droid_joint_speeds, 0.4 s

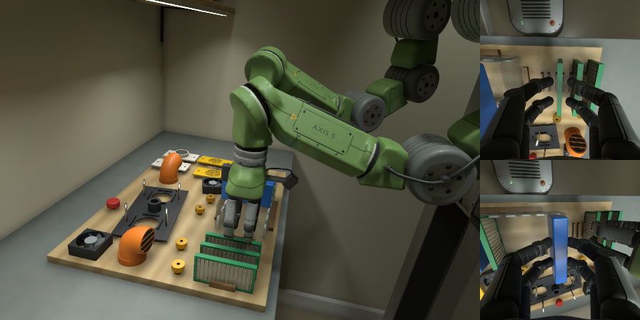R joints -33 -17 66 66 142 135 78, 415 78 150, 0 25 -97, 2 97 25, 18, tips 18 -17 146, 18 16 145, -18 16 145, -18 -18 146. L joints 1 -37 72 74 54 -140 -38, 406 200 102, 0 -1 -100, 2 100 -1, 20, tips 18 18 146, 18 -18 147, -18 -18 147, -18 18 146. Torso joints 805. Base. Camera 352 730 473, 12 -91 -39, -98 -17 10

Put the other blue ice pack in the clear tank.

[0.05, -0.01, -0.15, 0.09, 0.19, -0.17, 0.08, 0.98, 0.000, 0.000, 0.000, 0.000, 0.000, 0.000, 0.000, 0.004, 0.004, 0.000, 0.003, 0.001, 0.00, 0.00, 0.00, 0.00, 0.00, 0.00, 0.00, 0.84, 0.000, 0.000, 0.000, 0.000, 0.000, 0.000, 0.000, 0.000, 0.000, 0.000, 0.000, 0.000, 0.000, 0.000, 0.000, 0.000]
